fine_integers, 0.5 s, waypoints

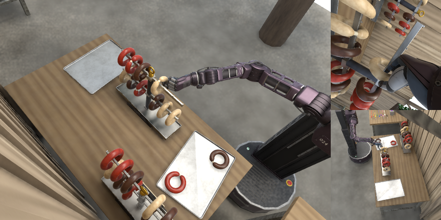R 430 -730 291, 23 -94 -25, 97 23 2, 10, tips 12 24 104, 13 54 105, 6 38 52, -9 36 47, -18 35 43. Base. Camera 983 -355 1158, -43 -27 -86, -68 72 12
43021,-72999,29127,12086,15022,-9077,971,1241,2366,10387,1262,5397,10496,557,3797,5223,-868,3569,4728,-1838,3501,4288,0,0,0

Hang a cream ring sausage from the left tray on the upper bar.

42679,-73015,27978,12291,13472,-7583,0,1463,4166,9784,1584,3540,9763,557,3800,5216,-902,3597,4690,-1815,3525,4298,-6,-19,0
